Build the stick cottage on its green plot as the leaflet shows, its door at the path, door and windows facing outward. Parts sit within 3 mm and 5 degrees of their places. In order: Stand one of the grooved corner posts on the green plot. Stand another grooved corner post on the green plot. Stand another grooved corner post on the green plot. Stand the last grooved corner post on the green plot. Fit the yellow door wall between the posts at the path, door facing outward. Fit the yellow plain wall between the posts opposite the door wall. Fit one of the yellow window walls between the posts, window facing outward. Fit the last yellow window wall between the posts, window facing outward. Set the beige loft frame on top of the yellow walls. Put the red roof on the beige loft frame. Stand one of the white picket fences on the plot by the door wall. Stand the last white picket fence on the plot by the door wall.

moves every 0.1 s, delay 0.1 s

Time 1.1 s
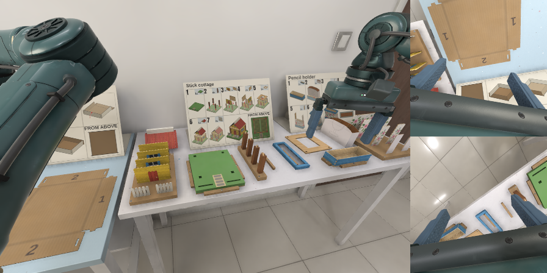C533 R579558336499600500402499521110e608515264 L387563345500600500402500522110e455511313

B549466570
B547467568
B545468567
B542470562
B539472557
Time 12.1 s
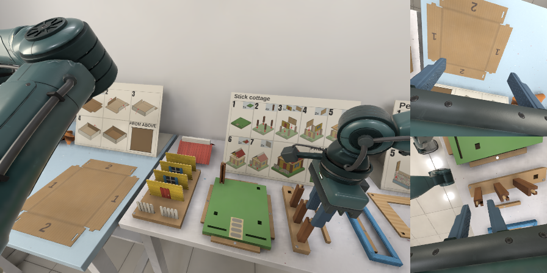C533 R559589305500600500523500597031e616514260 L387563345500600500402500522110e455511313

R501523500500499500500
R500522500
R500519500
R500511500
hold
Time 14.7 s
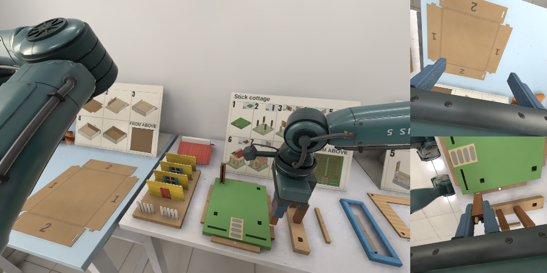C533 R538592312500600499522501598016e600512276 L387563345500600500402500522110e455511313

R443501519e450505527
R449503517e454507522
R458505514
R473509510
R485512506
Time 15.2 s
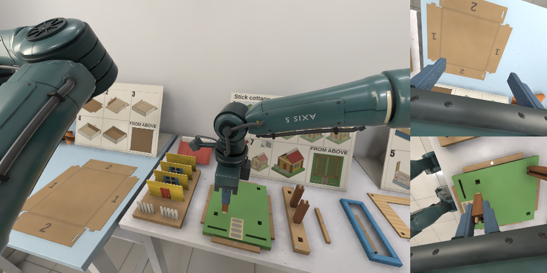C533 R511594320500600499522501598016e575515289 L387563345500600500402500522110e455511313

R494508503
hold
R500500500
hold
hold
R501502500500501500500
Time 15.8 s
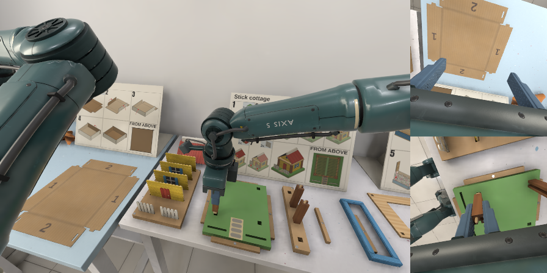C533 R506597322500600499522501598016e571518291 L387563345500600500402500522110e455511313

R501505500
R501506500
R500506500
R500506500
R500506500
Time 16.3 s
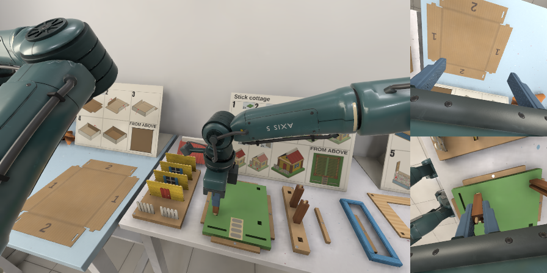C533 R507599322499600500523501597016e571519291 L387563345500600500402500522110e455511313

R500506500
R500506500
hold
hold
R500501500500500500514
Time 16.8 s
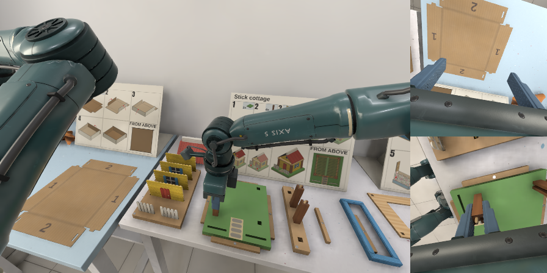C533 R507602322500600499523501597016e571520292 L387563345500600500402500522110e455511313

hold
hold
hold
hold
hold
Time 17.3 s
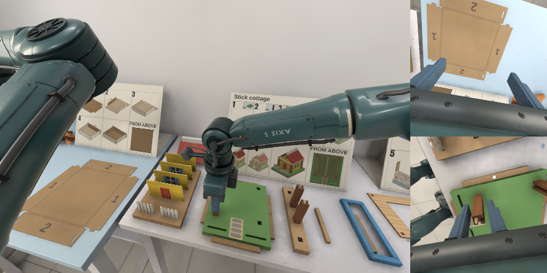C533 R507602322500600499523501597030e571520292 L387563345500600500402500522110e455511313

hold
hold
R500488500
R500475501
R501464501
R506462499
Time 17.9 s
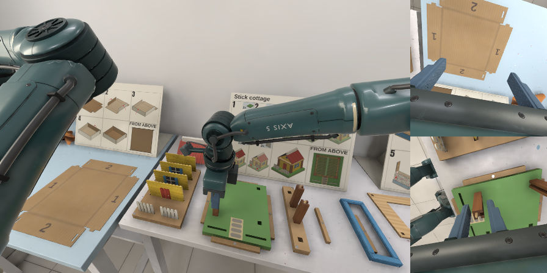C533 R507597322500600500523500597030e571518291 L387563345500600500402500522110e455511313

R523470498
R541484496e535489484
R555497495e544494480
R559503494
R560505494
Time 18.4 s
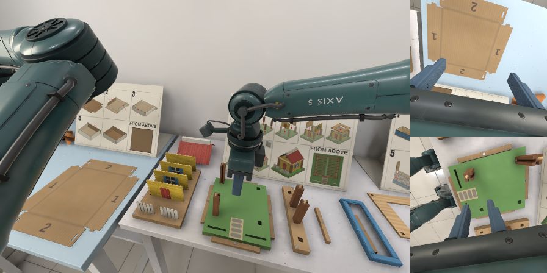C533 R522585321499600500523500597030e585511283 L387563345500600500402500522110e455511313

R560506493
R560507493
R555506494e534506473
R543504496499501499500
R529502497
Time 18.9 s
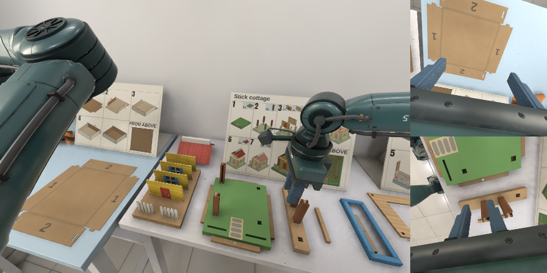C533 R553588318499600500523500597030e608515269 L387563345500600500402500522110e455511313

R515501499
R505501500
hold
R500500500
R500501500
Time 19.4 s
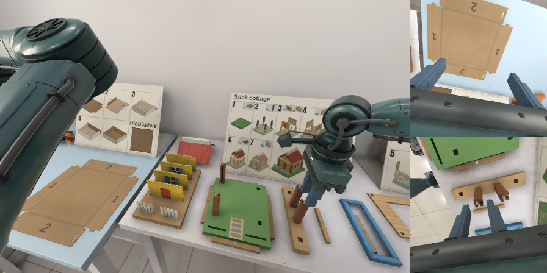C533 R561589317500600499524501597030e613516265 L387564345500600500402500522110e455511313

R500508500
R500516500500499500500
R500521500
R500523500500499500500
R500521499
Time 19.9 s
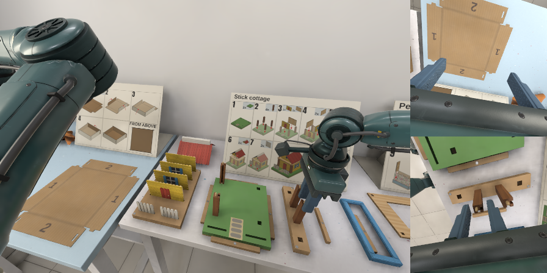C533 R562596317500600499523501597030e613519266 L387563345500600500402500522110e455511313

R500518499
R500511500
hold
hold
R500499500500499500480
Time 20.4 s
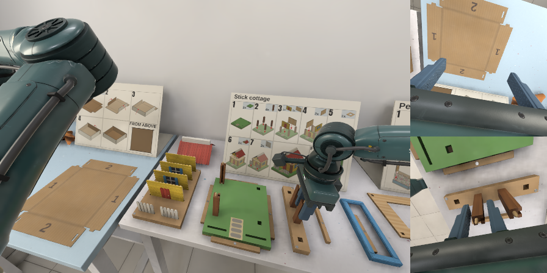C533 R562602317500600499522501597030e613522268 L387563345500600500402500522110e455511313

hold
hold
R500500500
hold
hold
R500500500500500500493
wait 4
R500490500
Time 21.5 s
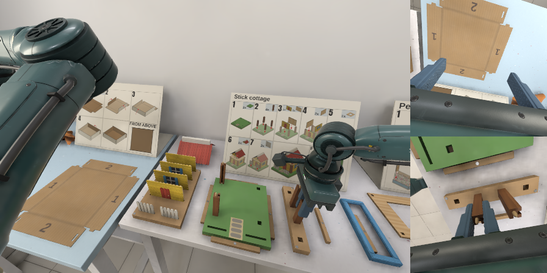C533 R562602317500600499521501598016e613522268 L387563345500600500402500522110e455511313

R499481500500499500500e499489495
R496476500500493500500
R491478500500485500500
R486487500500475500500
R481496499500467500500
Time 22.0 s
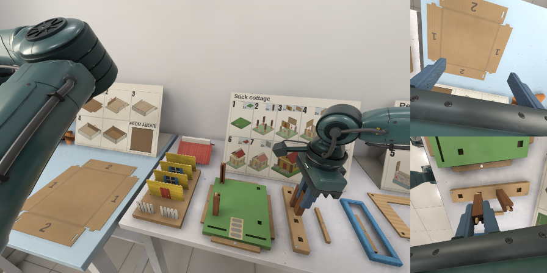C533 R559592317500600500506500600016e612518267 L387563345500600500402500522110e455511313

R479501499500463500500
R479502499500463500500e490502512
R479501499500463500500e490501511
R479501499500463501500e490502511
R479501499500463501500
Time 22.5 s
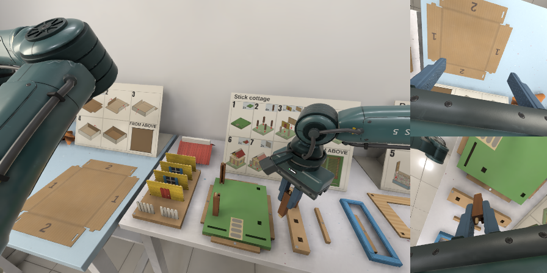C533 R548593316500600500443500582016e608519273 L387563345500600500402500522110e455511313

R479501499500463501500
R479503498500463500500
R481505499500467500500
R486509499500476500500
R492512500500485500500
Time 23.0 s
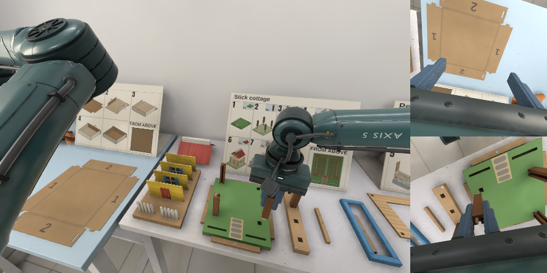C533 R537595316499600499405500531016e602522279 L387564345500600500402500522110e455511313

R497509499500493500500
hold
R500500500
hold
hold
R500502500
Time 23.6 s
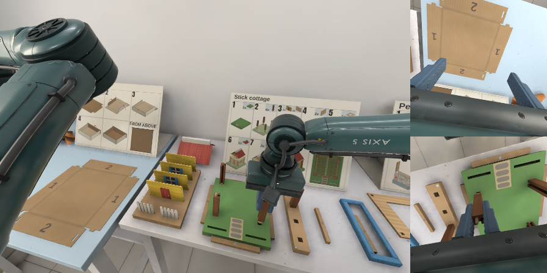C533 R536597315500600500403500522016e601524280 L387564345500600500402500522110e455511313

R500505500
R500507500
R500506500
R500506500
R500506500
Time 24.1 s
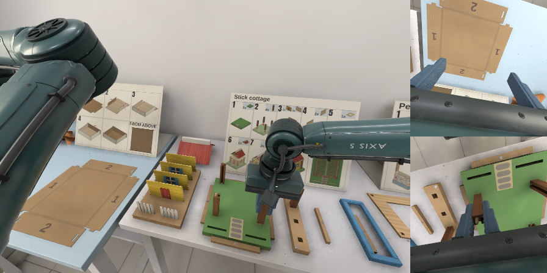C533 R536600315500600499403500522016e601525281 L387564345500600500402500522110e455511313

R500506500e498499501
R500505500
R500503500
hold
hold
R500501500500501500515
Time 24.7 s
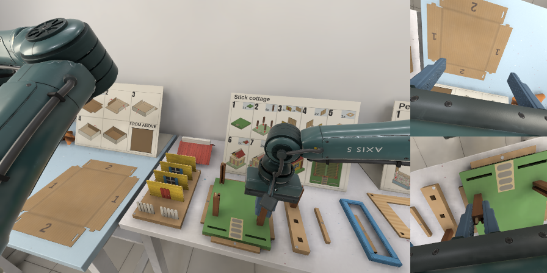C533 R536602316500600500403500522016e600526281 L387564345500600500402500522110e455511313

hold
hold
hold
hold
hold
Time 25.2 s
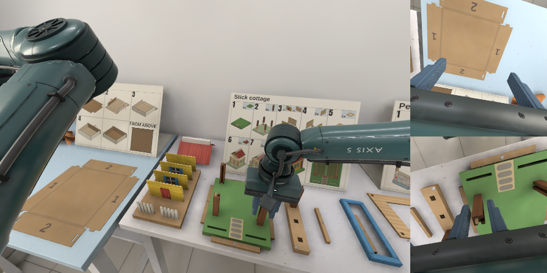C533 R536602315500600500403500523031e600526281 L387564345500600500402500522110e455511313

hold
R500488500
R500475500
R502463501
R507460504
R523473512
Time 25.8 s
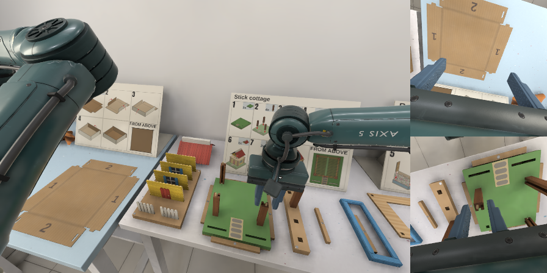C533 R537591316500600500403500523031e601522279 L387564345500600500402500522110e455511313

R540489520
R551502524e520507485
R553507524e517508487
R542507520
R529506514500499499500
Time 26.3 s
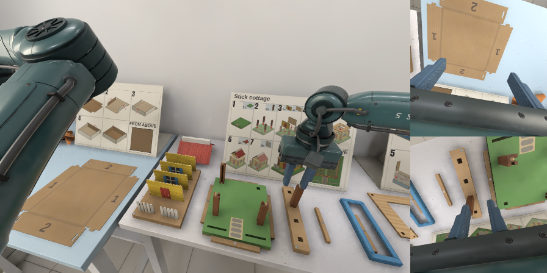C533 R559587327499600499403499523031e609522272 L387563345500600500402500522110e455511313

R515504507
R505501502
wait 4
R499500500
hold
hold
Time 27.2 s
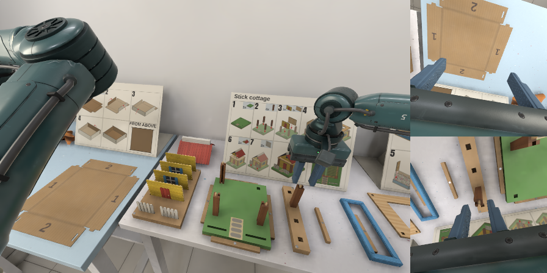C533 R564588329500600500403500522031e611524271 L387563345500600500402500522110e455511313

hold
R500508500
R500516500
R500522500
R500523500
R500522500
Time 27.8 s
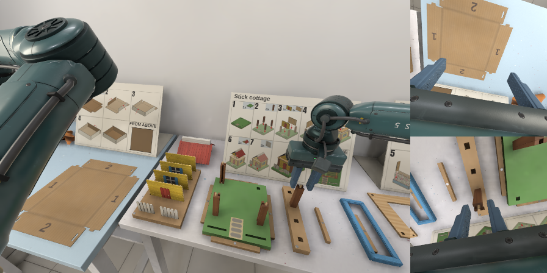C533 R564594329500600500403500523031e611526272 L387563345500600500402500522110e455511313

R500518500
R500511499
hold
R500500500
R500500500500500501479
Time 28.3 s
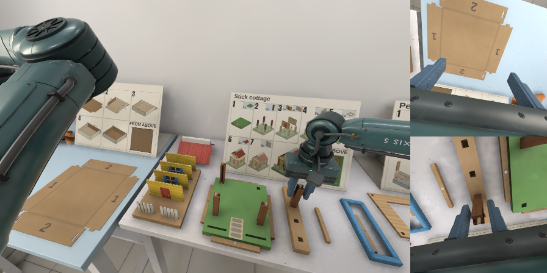C533 R564602329500600500403500522031e612530273 L387563345500600500402500522110e455511313

hold
hold
hold
hold
hold
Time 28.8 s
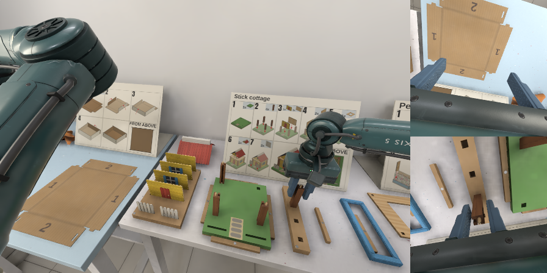C533 R564602329499600500403499522024e612530273 L387563345500600500402500522110e455511313

hold
hold
hold
R500500501500500500493
hold
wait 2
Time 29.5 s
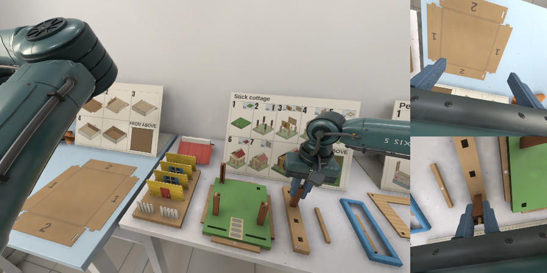C533 R564602329499600499403499522016e612530273 L387563345500600500402500522110e455511313

hold
R500489500
R499479500500501500500
R497475502500509500500e497487499
R495480503500519500500e494485501
R494488505500529500500
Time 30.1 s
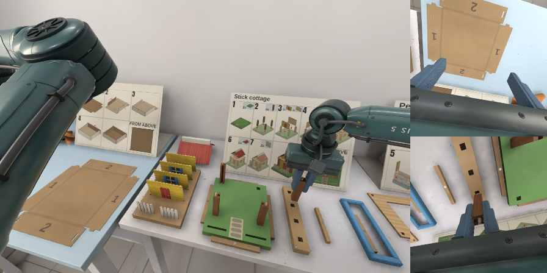C533 R563594330499600500405499531016e611527272 L387563345500600500402500522110e455511313

R492496507501536500500
R491500507500539500500
R491501507500539500500
R491501507501539500500
R491501507501539500500e489493507
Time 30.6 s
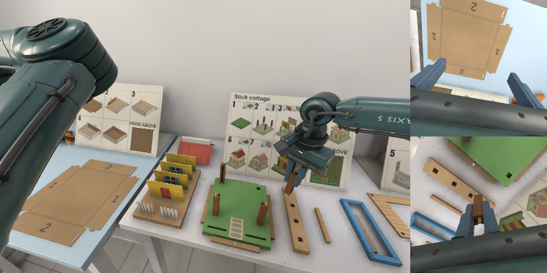C533 R559592333500600500444500583016e607524275 L387563345500600500402500522110e455511313

R491500507500539500500
R491500507500538500500
R491501507500539500500
R491501507500539500500
R491500507501539500500e487493506
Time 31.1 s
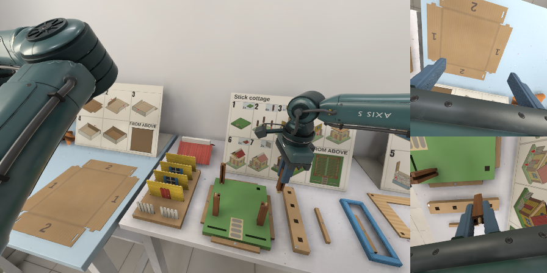C533 R554593337500600500513500599016e601521279 L387564345500600500402500522110e455511313

R491500507501539500500
R491500507500539500500
R491500507500539500500
R491500507500539500500
R491501506500539500500
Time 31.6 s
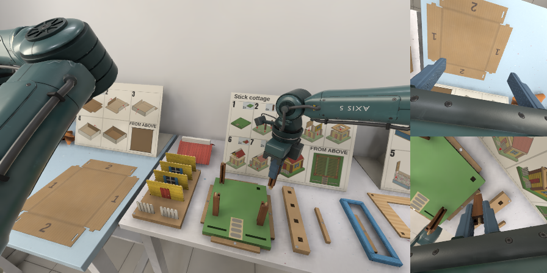C533 R549593340500600500575500567016e594519282 L387563345500600500402500522110e455511313

R490501506500540501500e486494505
R491501507500540500500
R491501507500539500500
R491503507500537500500
R493508505501528500500
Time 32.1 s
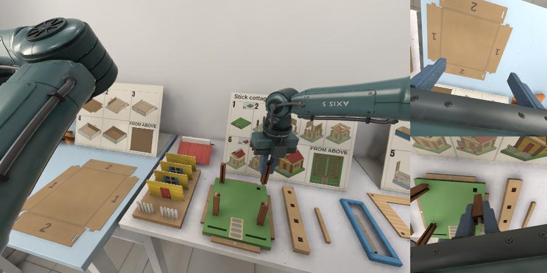C533 R544593344500600499600500501016e587517285 L387563345500600500402500522110e455511313

R496513503501518500500
R498510501500509500500
hold
R500500500
hold
hold
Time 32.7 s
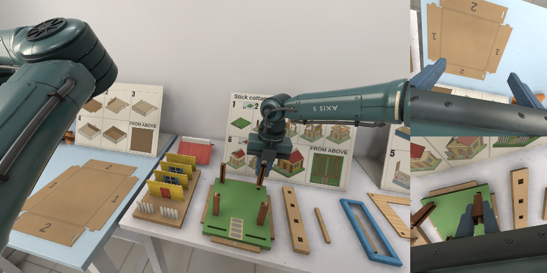C533 R543597345500600499597500478016e584518287 L387563345500600500402500522110e455511313

hold
hold
R501500500
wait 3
R500501500
R500504500
R500506500
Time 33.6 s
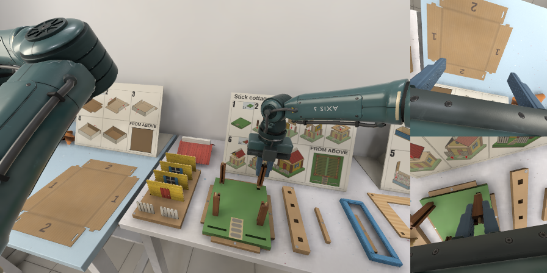C533 R543597345500600499597500478016e584518287 L387563345500600500402500522110e455511313

R500506500
R500505500
R500505500
R501506500
R501506500
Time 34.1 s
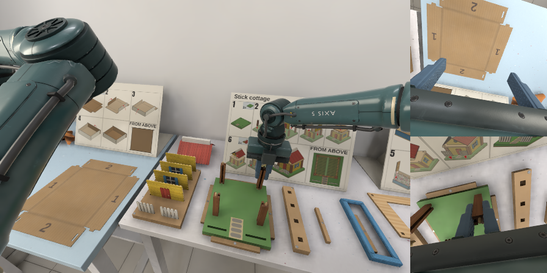C533 R543601345500600499597500478016e584519288 L387563345500600500402500522110e455511313

R500505500
R500503500
hold
hold
R500501500500500500515
hold
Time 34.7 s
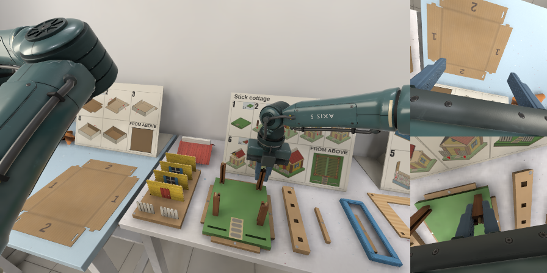C533 R543602345500600499597500478016e584520288 L387563345500600500402500522110e455511313

hold
hold
hold
hold
hold
R500488500 L502496490496500501460
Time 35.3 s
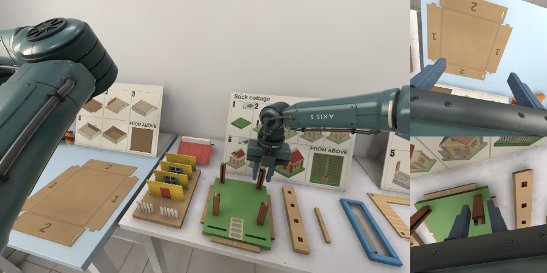C533 R543602345500600499597500478031e584520288 L387563345500600500402500522110e455511313

R500475500 L504492478492501503460
R502463499 L507487467488501505460
R505459496500500500524e504478488 L509483459485500506460
R517464486 L511478451482498506460
R531473474500499500500 L512474445480497506460
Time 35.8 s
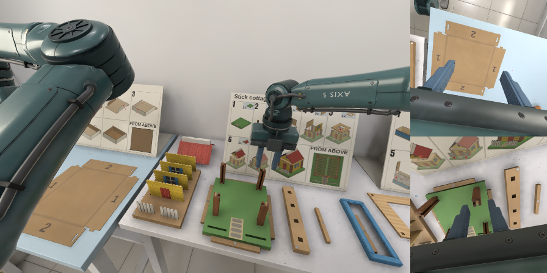C533 R544587344500600499598500478038e585514285 L390557329492598481403496522077e462512312

R542481466 L514471443479495507460e524503493
R545486462499499500500 L515469444480493507461e523503493
R547488460499498500500e547501459 L516468444480491507500e520504494
R546489461 L517468447480490506500e517505495
R547489461500499500500e542511454 L519466449480488506500
